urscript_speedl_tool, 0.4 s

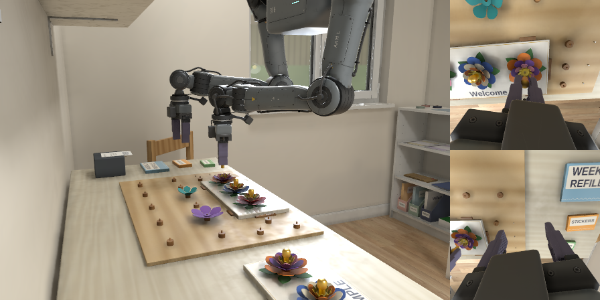R -163 230 1353, -1 100 0, -51 0 86, 70. L -10 280 1200, -1 100 0, -10 0 100, 15. Base. Camera 381, 0 20 98, 100 1 0

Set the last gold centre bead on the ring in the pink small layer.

speedl(in_tool([0.001, 0.000, 0.001, 0.01, -0.01, 0.00]), a=5) # right
rq_move(64) # right
speedl(in_tool([-0.001, 0.001, 0.035, 0.00, 0.00, 0.00]), a=5) # left
rq_move(255) # left
set_base([0.000, 0.000, 0.000])
